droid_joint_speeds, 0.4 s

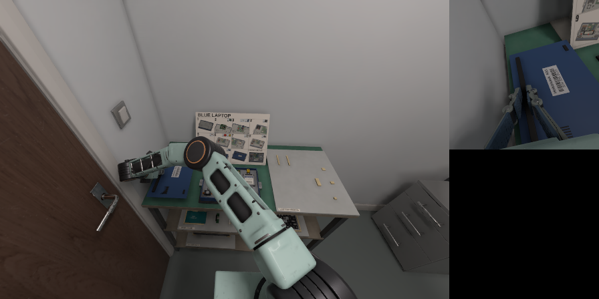R joints -30 81 52 65 -106 65 -75, 565 512 50, 63 0 -78, -1 -100 0, 13. Torso joints 412. Base. Head 2 43. Camera 3 139 753, 73 3 -68, 3 -100 0

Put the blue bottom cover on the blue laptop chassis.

[0.15, -0.29, 0.04, 0.50, 0.02, 0.03, 0.12, 0.94, 0.000, 0.000, 0.000, 0.000, 0.00, 0.00]
